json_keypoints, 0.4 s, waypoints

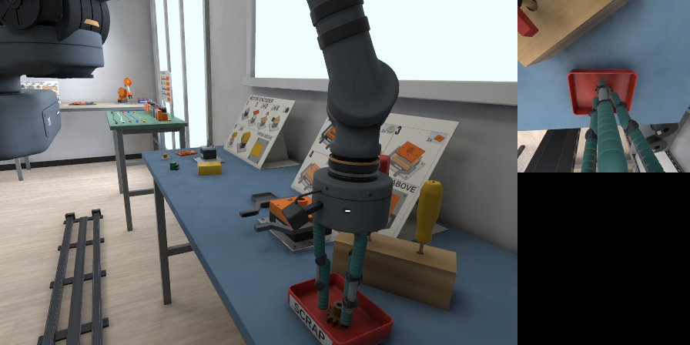R 515 -295 881, 0 0 -100, 70 -72 1, 32. Base. Camera 229 -595 1199, 43 86 -29, 90 -44 2
{"arm": {"points": [514.8, -294.6, 1001.5, 497.0, -276.6, 881.3, 533.2, -313.7, 881.6]}, "base": [0.0, 0.0, 0.000]}

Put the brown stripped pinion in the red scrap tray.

{"arm": {"points": [514.4, -294.7, 1007.5, 495.4, -275.1, 887.3, 534.7, -315.3, 887.7]}, "base": [0.0, 0.6, 0.000]}
